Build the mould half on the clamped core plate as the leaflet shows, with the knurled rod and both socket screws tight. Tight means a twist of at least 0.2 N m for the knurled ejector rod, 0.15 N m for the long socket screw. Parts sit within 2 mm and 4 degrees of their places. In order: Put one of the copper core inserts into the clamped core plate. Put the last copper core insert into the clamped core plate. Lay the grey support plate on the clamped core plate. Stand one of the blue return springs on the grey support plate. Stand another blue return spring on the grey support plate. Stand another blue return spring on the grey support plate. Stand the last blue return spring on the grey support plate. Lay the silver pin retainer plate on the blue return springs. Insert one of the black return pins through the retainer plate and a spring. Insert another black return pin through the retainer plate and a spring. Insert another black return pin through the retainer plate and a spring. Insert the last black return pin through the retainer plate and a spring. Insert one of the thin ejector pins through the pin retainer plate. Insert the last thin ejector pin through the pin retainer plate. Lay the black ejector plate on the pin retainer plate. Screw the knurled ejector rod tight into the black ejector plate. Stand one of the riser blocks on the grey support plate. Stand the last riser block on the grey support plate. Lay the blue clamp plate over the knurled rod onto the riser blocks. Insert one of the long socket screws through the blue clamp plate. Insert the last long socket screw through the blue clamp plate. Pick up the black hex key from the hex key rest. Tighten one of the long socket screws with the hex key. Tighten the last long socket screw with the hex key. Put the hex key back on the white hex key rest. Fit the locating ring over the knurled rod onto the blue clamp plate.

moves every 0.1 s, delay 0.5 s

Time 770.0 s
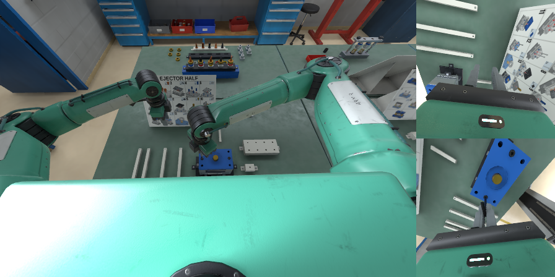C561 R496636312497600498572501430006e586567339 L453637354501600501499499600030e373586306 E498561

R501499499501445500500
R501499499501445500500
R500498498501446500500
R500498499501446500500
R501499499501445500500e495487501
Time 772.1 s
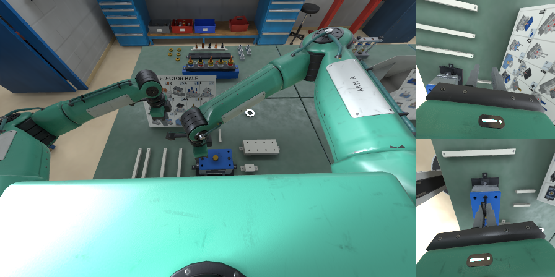C561 R496637312504600501486499599006e576552342 L453637354501600501499499600030e373586306 E498561

R501501499500533500500
R502500500499549500500
R502500500499556500500
R502500499500557500500e508512498
R502500499500557500500
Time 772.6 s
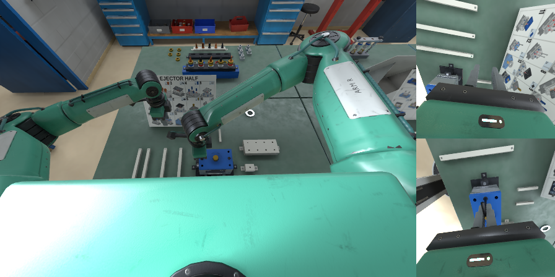C561 R496639312504600501495499600006e576554342 L453637354501600501499499600030e373586306 E498561

R501500499500556500500
R501500499500557500500
R501500499500558501500
R502500499499557501500
R501500499499557501500e509513496
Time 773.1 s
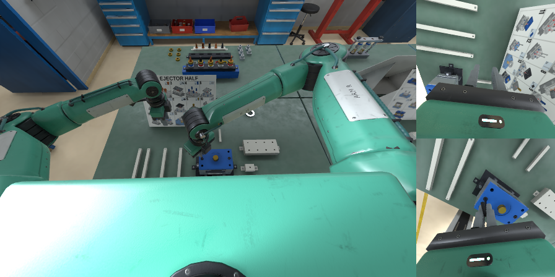C561 R496639312502600497579500562006e580560341 L453637354501600501499499600030e373586306 E498561

R501500499500557500500
R501500499500557500500
R501500499500557500500
R501500499500557501500
R501500499500558501500
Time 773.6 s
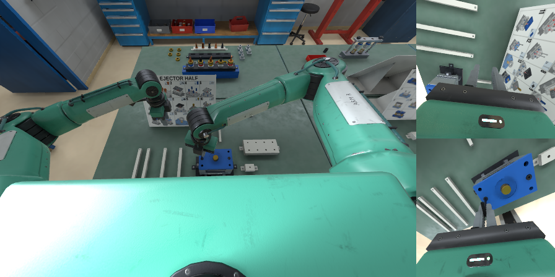C561 R497639312497600497591501459006e585568339 L453637354501600501499499600030e373586306 E498561

R501500499500552501500
R501500499500534500500
R501500499500519500500
R501500499500513500500e500501500
R501499499500512500500
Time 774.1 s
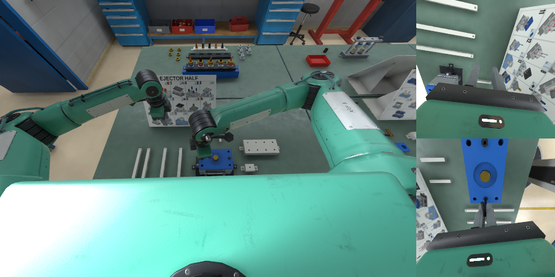C561 R497639312495600501506501400006e588577337 L453637354501600501499499600030e373586306 E498561

R501499499500512500500
R501499499500512500500
R501499499501512500500
R501499499501512500500
R501499499500512500500
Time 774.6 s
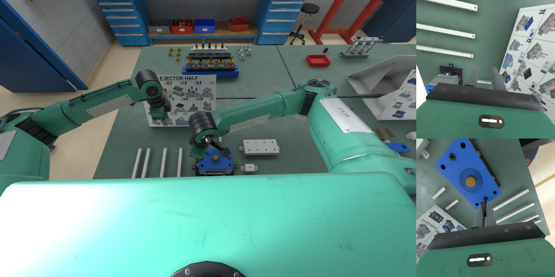C561 R497639312496600503456501410006e588583335 L453637354501600501499499600030e373586306 E498561

R501499500500512500500
R501499499501509500500
R501499499501499500500
hold
hold
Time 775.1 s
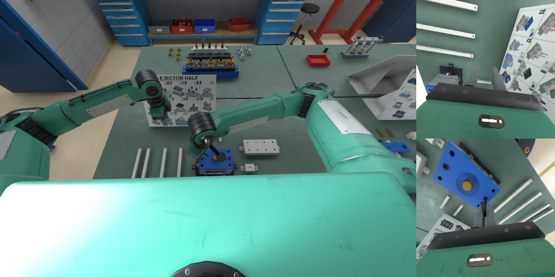C561 R497639312496600504437501422006e588585335 L453637354501600501500499600030e373586306 E498561

hold
hold
R501496499500500500500
R501492499500496500500
R501482500498479498500
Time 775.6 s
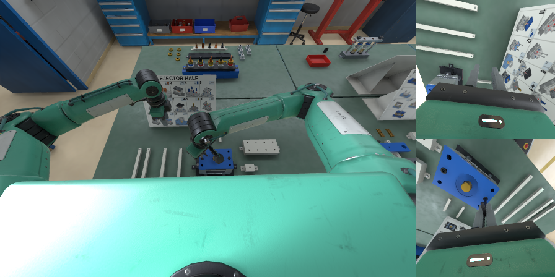C561 R497639312497600504433501426006e588586334 L453637354501600501499499600030e373586306 E498561

R500475500497460496500
R501482500498451497500
R504494498500450499500
R511499498500451500500
R518499498500450501500
R526499499500450501500
R531499499500450500500
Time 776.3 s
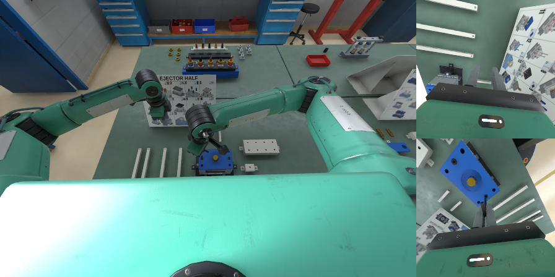C561 R496632312499600501459500409006e586579337 L453637354501600501499499600030e372586306 E498561

R534499500500450500500
R535499500500450500500
R534499499500450500500
R532499499500450500500e533482487
R527500500500450500500
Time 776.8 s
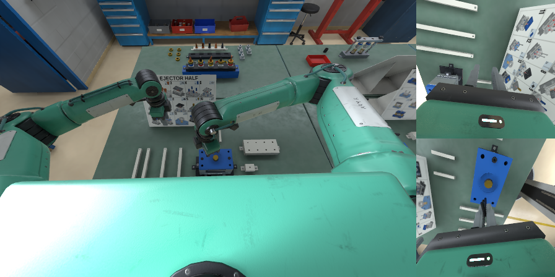C561 R504631312500600500550500414006e593571337 L453637354501600501499499600030e373586306 E498561

R522500500500450500500
R513503499500450500500
R506506499500450500500
R502506500500450500500e500493501
R501504500500453500500e499491502
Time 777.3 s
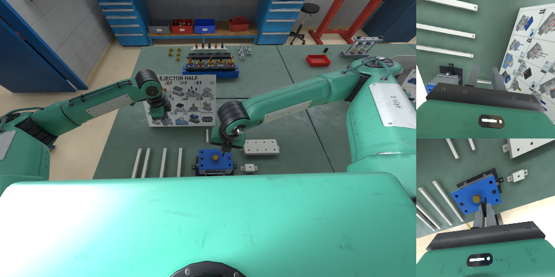C561 R522631312500600500600500491006e611562331 L453637354501600501499499600030e372586306 E498561

R500502499501471501500e499495501
hold
R500499499500499500500
hold
hold
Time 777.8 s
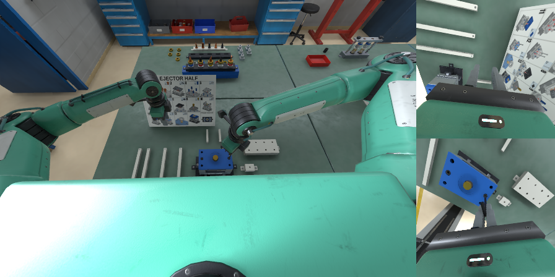C561 R528634312500600499565500576006e617558328 L453637354501600501499500600030e372586306 E498561

hold
hold
hold
R500501499500500499500
R499503499500501498500
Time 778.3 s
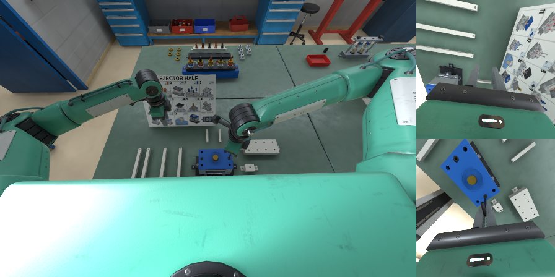C561 R528634312500600500544500590006e616556328 L453636354501600501499499600030e372586306 E498561

R499504498500502497500
R499505498500502497500
R499505499500502499500
R500504499500502500500
R501503498500503500500
R501503499500505500500
R500502499500507500500
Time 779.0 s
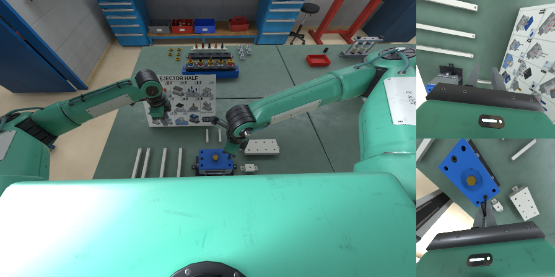C561 R528635312503600499545499589006e614557330 L453636354501600501499499600030e372586306 E498561

R500503499500517500500
R501501499500535500500
R501500499500548501500e509510494
R501500499500552501500
R501500499500554501500
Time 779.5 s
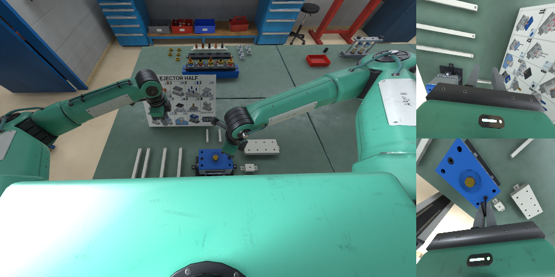C561 R527637312504600499551499586006e613559330 L453636354501600501500499600030e372586307 E498561

R501500499500554500500
R501500499499553500500e508512493
R500500499499553501500
R500499498500554501500
R500499498500554500500
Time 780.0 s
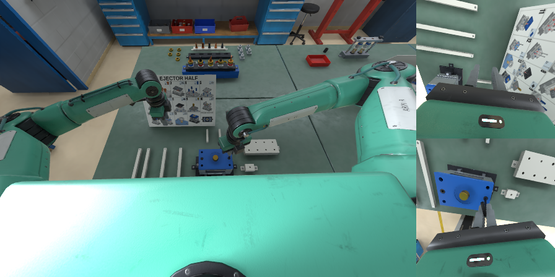C561 R528638312501600497597500526006e616564328 L453637354501600501499499600030e372586306 E498561

R500500499500553500500e505513494
R500500499500553501500
R500500499500554501500
R500500499500553501500e503514494
R500500499500554501500
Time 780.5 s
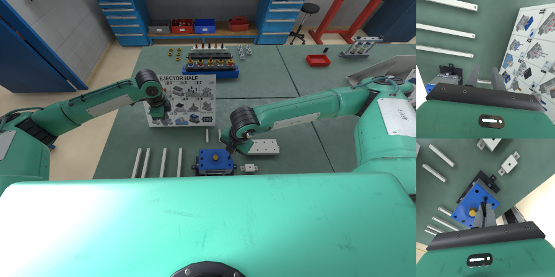C561 R528638312497600498573501431006e621571324 L453636354501600501499499600030e372586306 E498561

R500500499500554500500
R500500499500554500500
R500500499500553501500e497516495
R500500499500553501500
R500500499500554500500
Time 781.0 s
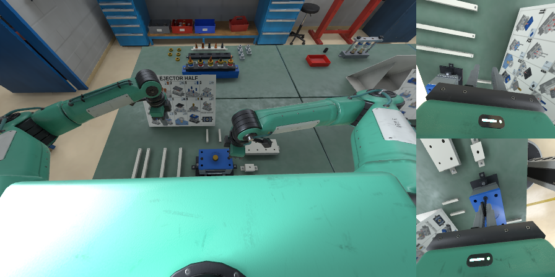C561 R528638312495600502480501402006e622579320 L453636354501600501499499600030e372586307 E498561

R500500499500554500500e493517496
R500500499500553500500
R500500500500554500500
R500500500500554500500e495505501
R500500499501543500500e497497504
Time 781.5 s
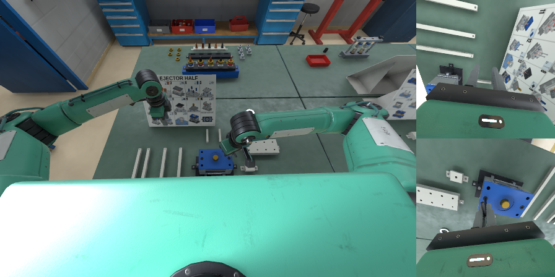C561 R528638312498600505406500466006e621589317 L453636354501600501499499600030e372586307 E498561

R500500499501522500500
hold
hold
R501496499500498500500
R501493499500493500500
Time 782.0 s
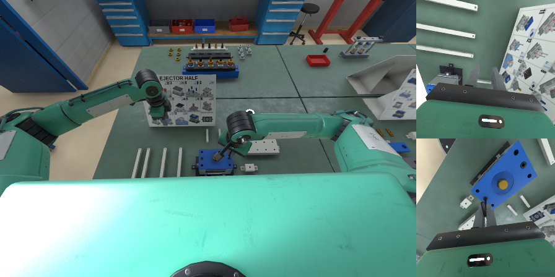C561 R528638312503600504421500561006e618597316 L453636354501600501499499600030e372586307 E498561

R501493499501474500500
R500495499501456500500
R500497499500447500500
R501498498500446500500e507479505
R501499498500446500500
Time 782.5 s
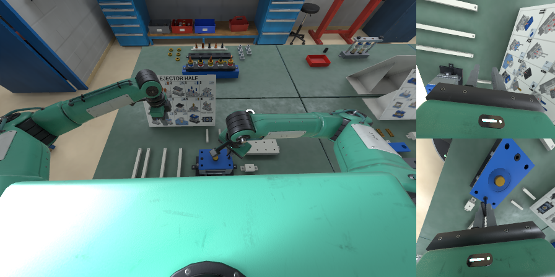C561 R528637312503600504426500568006e617596316 L453637354501600501499499600030e373586306 E498561

R501499499500446500500
R500498499500445500500
R500498499500446500500e504481504
R501499499501446500500
R501499499501446500500
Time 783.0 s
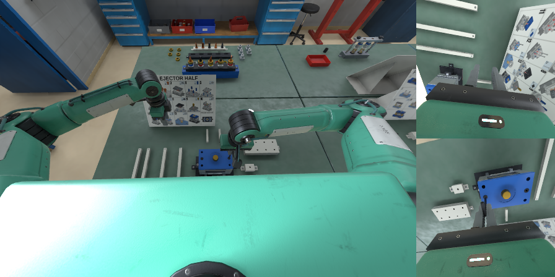C561 R528636312499600506401500488006e620588319 L453637354501600501499499600030e372586306 E498561

R500498499500446500500
R500498500500446499500e499482506
R500499499500446499500
R500499499500445500500
R500498499500445500500
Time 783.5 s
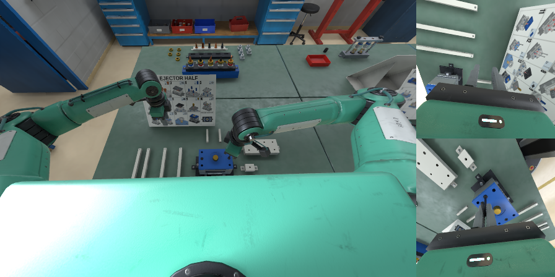C561 R528635312496600503460501408006e622578321 L453636354501600501499499600030e372586306 E498561

R501498500500446500500e495484506
R500499499500446500500
R500499499500446500500
R500498499501445500500
R500498499501445500500e490485507
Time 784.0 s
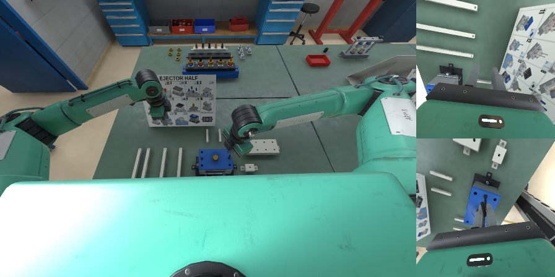C561 R528635312496600498559501419006e622570323 L453637354501600501499499600030e373586306 E498561

R499499498500446499500
R499499499500446499500
R500499499500446500500
R501498499501446500500e492488504
R501499498501446500500
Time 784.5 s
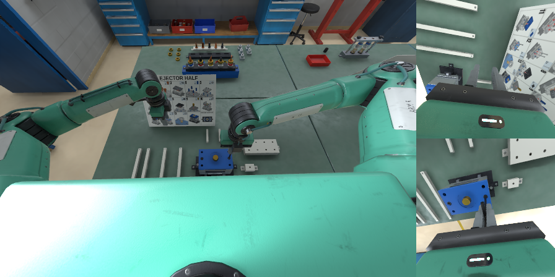C561 R528634312500600497600500510006e618563326 L453636354501600501499499600030e372586306 E498561

R500499498500449500500
R500499498500469500500
R500499499500489500500
hold
R501499499
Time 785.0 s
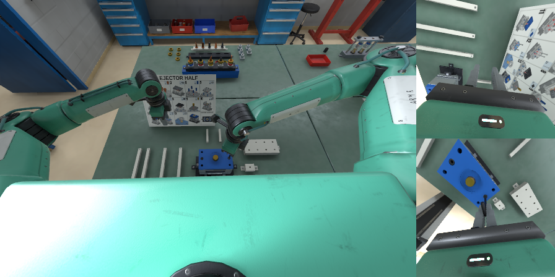C561 R528634312504600499543499590006e613556330 L453636354501600501499499600030e372586306 E498561

hold
hold
R500500499501501500500
R500502499501504500500
R500504499500508499500e498500502
R501505499500508499500e499502501
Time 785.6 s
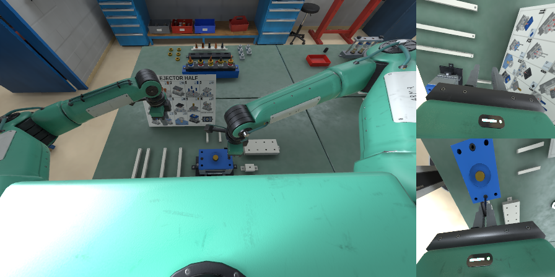C561 R527634312504600500505499600006e612553331 L453636354501600501499499600030e372586306 E498561

R500504499e500505500
R500503499500503500500e501503500
R501504499500504501500
R501503499500505501500
R500501499501507500500
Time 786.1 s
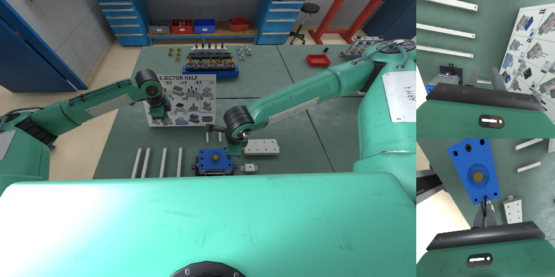C561 R527635312505600501513499599006e611554331 L453636354501600501499499600030e372586306 E498561

R500501499501523500500
R500501499500543500500
R501500499500553501500
R501500499500556501500e510514493
R501500499500557501500
